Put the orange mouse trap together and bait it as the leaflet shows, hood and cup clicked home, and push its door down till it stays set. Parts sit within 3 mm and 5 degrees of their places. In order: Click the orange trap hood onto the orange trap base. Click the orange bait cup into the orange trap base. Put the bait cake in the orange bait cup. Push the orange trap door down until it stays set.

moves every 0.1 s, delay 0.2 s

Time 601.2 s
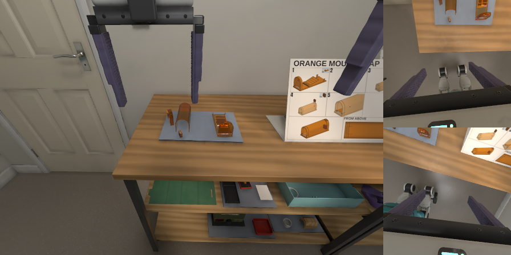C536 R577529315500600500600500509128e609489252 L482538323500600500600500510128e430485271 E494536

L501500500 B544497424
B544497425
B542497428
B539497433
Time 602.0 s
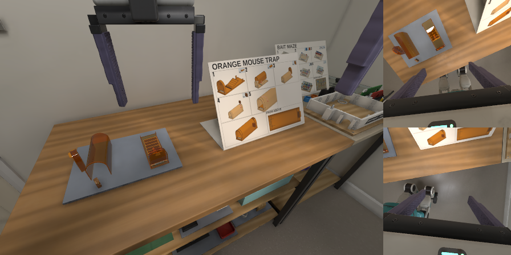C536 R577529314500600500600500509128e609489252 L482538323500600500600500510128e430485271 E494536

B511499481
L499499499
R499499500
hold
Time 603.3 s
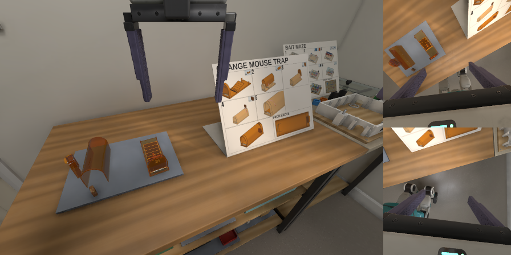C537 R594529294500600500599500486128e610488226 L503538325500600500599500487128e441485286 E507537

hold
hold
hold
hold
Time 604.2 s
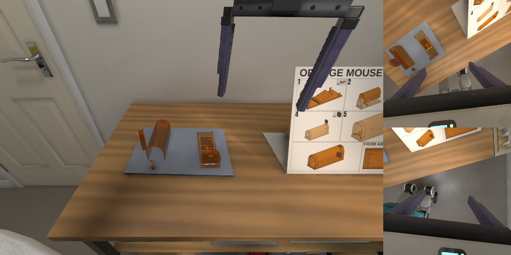C537 R607529265500600500591500459128e604488195 L525540322500600500592500461128e456485301 E524537

L464521525500493500500e468505510
L463522526500493500460e468506509
L463522526500493500460e469508509
L463522527500493501500e471510509
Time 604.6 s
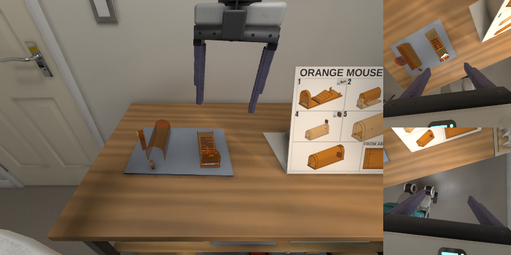C537 R607529265500600500591500459128e604488195 L510549333501600500596499471072e441487306 E524537

L463522526500493501500e473510507
L463522526500493500500e471516510
L463522526500493500500e471521512
L463523526500493501500e473521510
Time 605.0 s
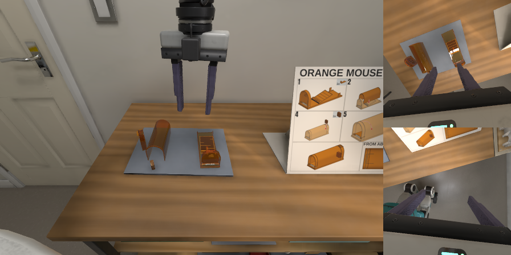C537 R607529265500600500591500459128e604488195 L494559345501600500598499482061e428493310 E524537

L463523526500493501500e474523509
L465523525500494500500e476522507
L468523523500494500500e479522506
L477522517501495501500e485521506
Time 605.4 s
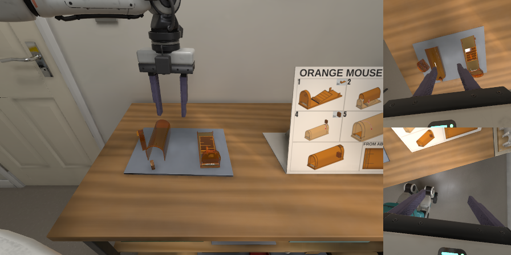C537 R607529265500600500591500459128e604488195 L480569355500600499600499490061e417503314 E524537

L487520510
L495512504
L498504500500500500500
hold
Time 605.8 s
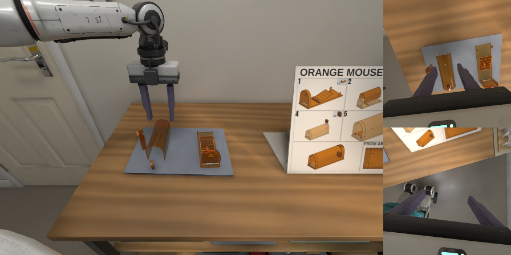C537 R607528265500600500591500459128e604488195 L473576360500600500600500495061e412509316 E524537

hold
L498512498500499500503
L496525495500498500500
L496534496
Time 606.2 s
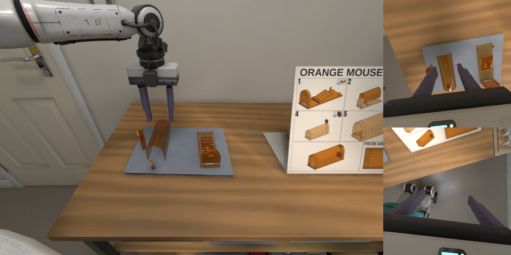C537 R607529265500600500591500459128e604488195 L472578359500600500600500495061e411510316 E524537

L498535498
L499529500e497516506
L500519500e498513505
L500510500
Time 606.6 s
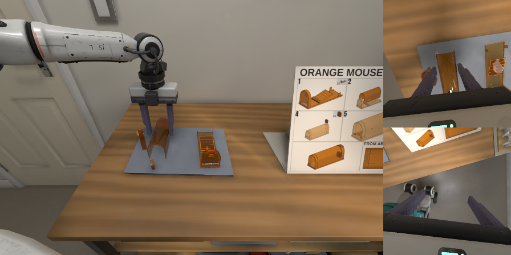C537 R607529265500600500591500459128e604488195 L471593358500600500600500497064e409516318 E524537

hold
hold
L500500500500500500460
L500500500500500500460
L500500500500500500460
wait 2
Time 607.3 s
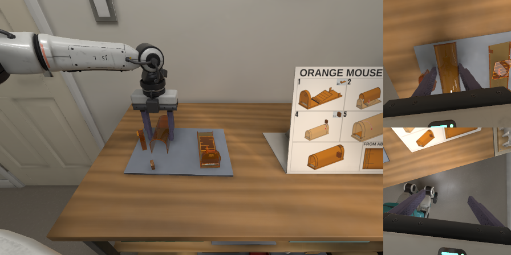C537 R607529265500600500591500459128e604488195 L471595358500600500600500497064e408518318 E524537

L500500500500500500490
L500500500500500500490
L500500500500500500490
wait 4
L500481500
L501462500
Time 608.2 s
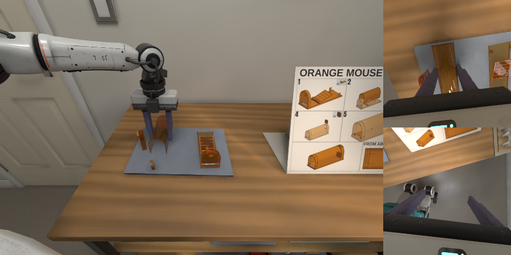C537 R607529265500600500591500459128e604488195 L471595358500600500600500497053e408518318 E524537

L505451500
L512452499500499501500
L529464498e528480502
L544478497500498500500e539483506
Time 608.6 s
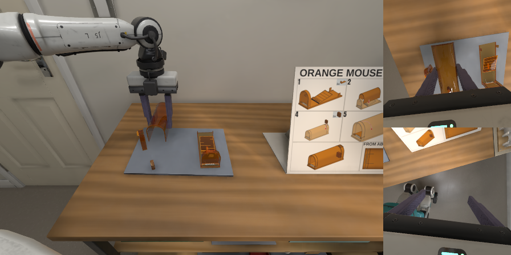C537 R607529265500600500591500459128e604488195 L475574358500600500600500498053e411512317 E524537

L551491497500498500500e544489508
L553498497500498500500e546495508
L553503497500498499500e546498506
L550505497500498499500
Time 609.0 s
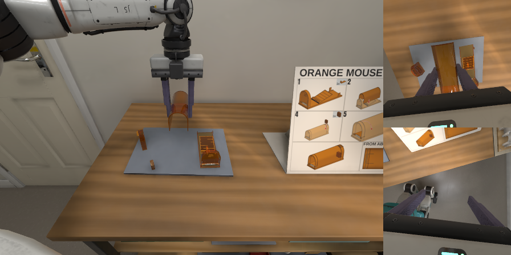C537 R607529265500600500591500459128e604488195 L495571357499600500600501500053e430506320 E524537

L536511498501498499500
L521516499
L508512500
hold
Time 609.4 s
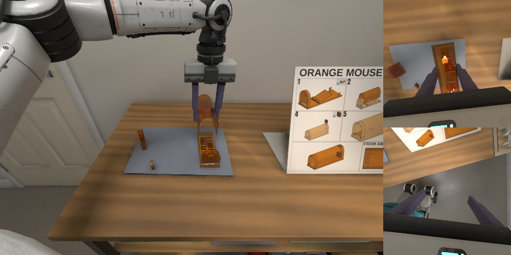C537 R607529265500600500591500459128e604488195 L511575355499600500600501503053e444508321 E524537

hold
hold
hold
hold
L500500486
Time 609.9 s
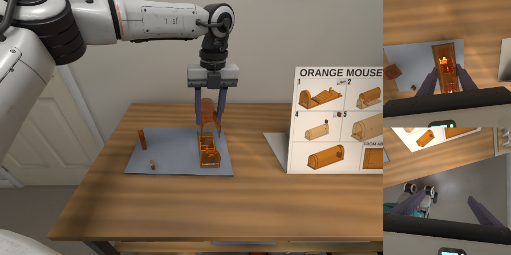C537 R607529265500600500591500459128e604488195 L511576355500600500600500503053e444508321 E524537

L500502474
L500511480500500498500
L500521492499500495500
L500527499499500494500
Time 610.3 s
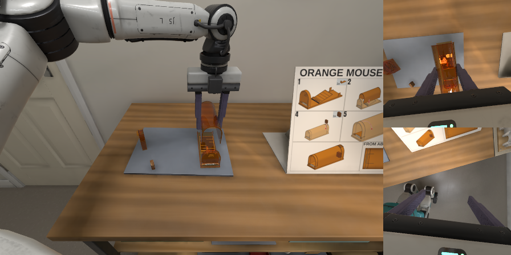C537 R607529265500600500591500459128e604488195 L511578348501600501600499503053e441507321 E524537

L500525499500500494500e487509504
L500520499e492505502
L500514499
L499507499
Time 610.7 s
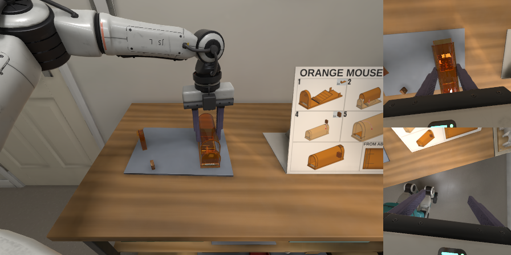C537 R607529265500600500591500459128e604488195 L511590348509600500600491503053e435512323 E524537

L499502499
L499501500500500504500
L500503500499500507500
L501505499499500506500
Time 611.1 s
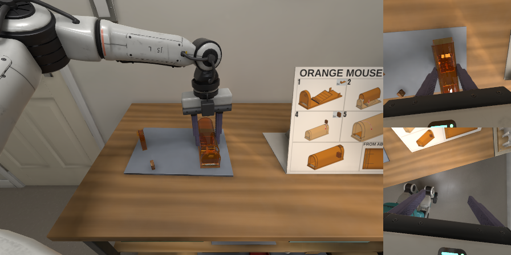C537 R607529265500600500591500459128e604488195 L511591347505600500600495503053e437512323 E524537

L501505499500500504500
L500503500
L500501500
hold
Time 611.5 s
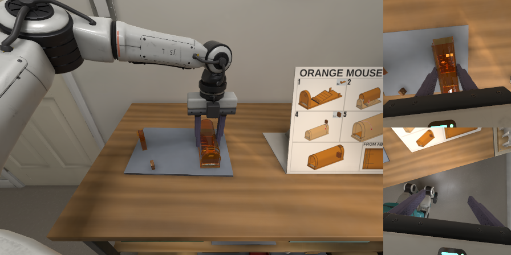C537 R607529265500600500591500459128e604488195 L511593347500600500600500503053e441513323 E524537

hold
L501502499
L501504499
L500504499
L500503500
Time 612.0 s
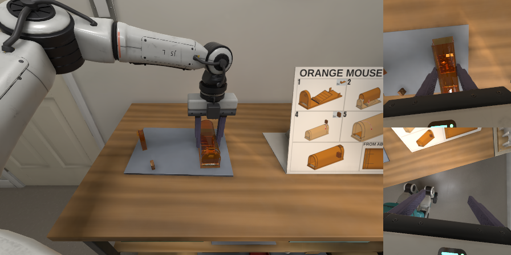C537 R607529265500600500591500459128e604488195 L512594347500600500600500503053e442513324 E524537

L500503500
L500504500
L500507500
L500511500500500500500
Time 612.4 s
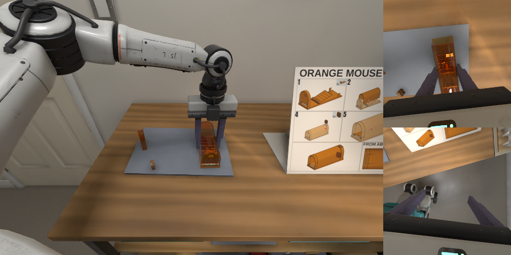C537 R607529265500600500591500459128e604488195 L512594347500600500600500503053e442513324 E524537

L500514500
L500516500
L500516500
L500515500
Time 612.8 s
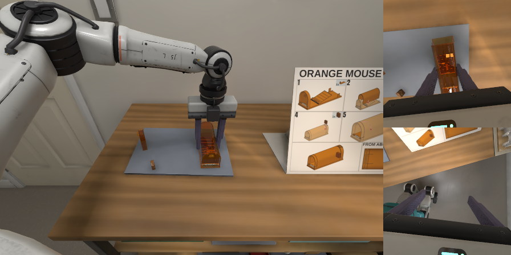C537 R607529265500600500591500459128e604488195 L512595347500600501600500503053e442514324 E524537

L500510500
L500503499
L500498499
L500494499
L500494500
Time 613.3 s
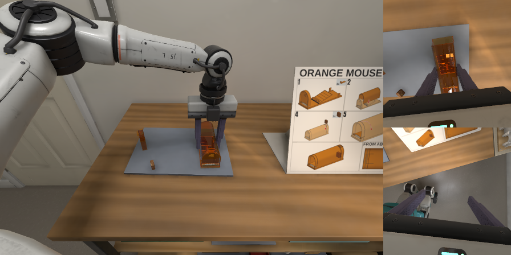C537 R607529265500600500591500459128e604488195 L512594346500600500600500503053e441513324 E524537

hold
L500499500
hold
hold
hold
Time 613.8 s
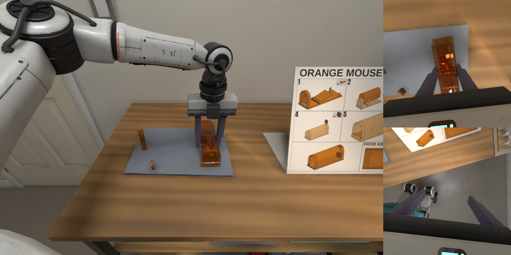C537 R607529265500600500591500459128e604488195 L512593347500600500600500503053e441513323 E524537

L500504500
L500507500500500500511
hold
hold
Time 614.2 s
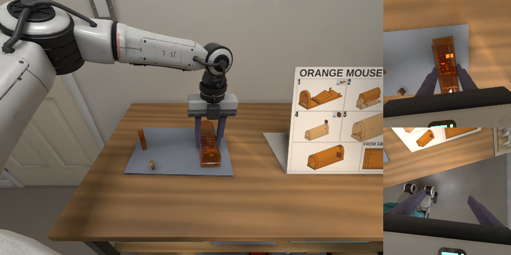C537 R607529265500600500591500459128e604488195 L512594347500600500600500503053e441514324 E524537

hold
hold
hold
hold
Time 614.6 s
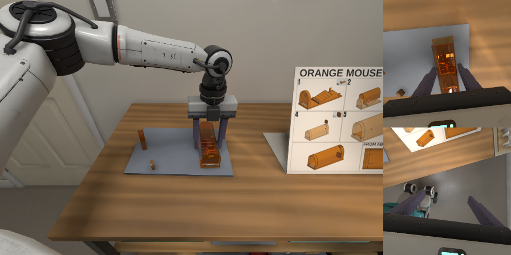C537 R607529265500600500591500459128e604488195 L512595347500600500600500503064e441514324 E524537

hold
L500482500500500500504e501489495
L499462501500499500500
L494451501500494500500
L486453501500487500500
L475467503500476500500
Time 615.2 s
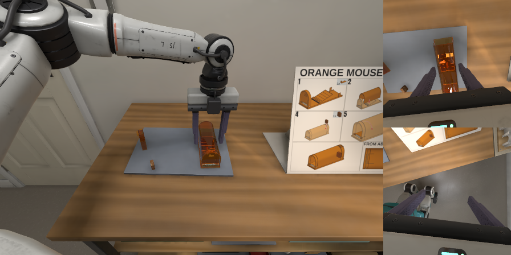C537 R607529265500600500591500459128e604488195 L510581347500600500600500507068e440507321 E524537

L466484503500467501500e473488491
L461496504500463501500e470491490
L461499503500463500500e469494490
L461500503499463500500e469497490
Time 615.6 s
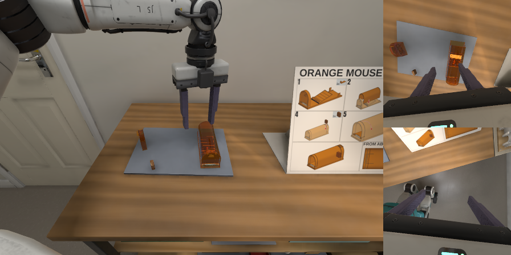C537 R607529265500600500591500459128e604488195 L499572348500600501590500543068e429502317 E524537

L462500504499463500500e469504493
L462500504500463501500e468509494
L461500503500463501500e468513494
L461500504500462501500e469513493
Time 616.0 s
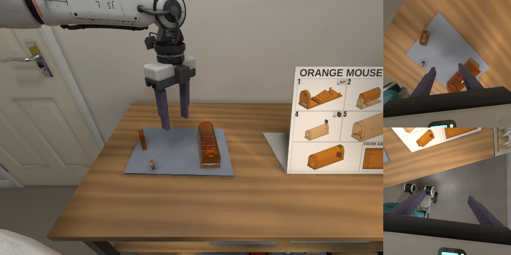C537 R607529265500600500591500459128e604488195 L480572350500600500547500588068e414503313 E524537

L461501504500462500500
L462502503500464500500
L464505503499466501500e476516492
L474511503499475501500
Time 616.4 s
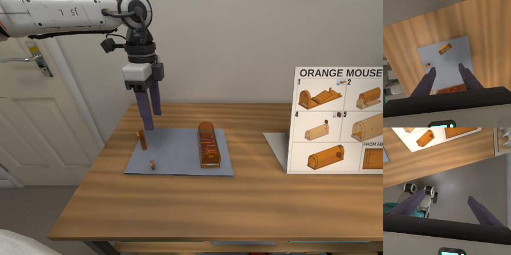C537 R607529265500600500591500459128e604488195 L465572351501600500498500600068e400509309 E524537

L485517502500485501500
L493512500500493501500
L498505500
L500501500500500500500
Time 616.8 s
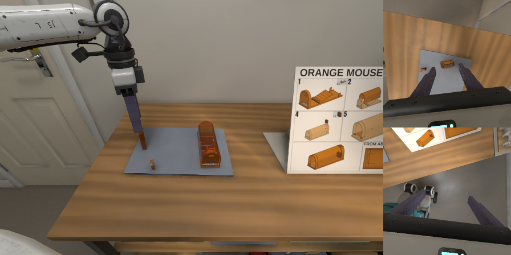C537 R607529265500600500591500459128e604488195 L455577352500600500466500594068e395514308 E524537

hold
L500501500
L500511500
L500523500e496515504
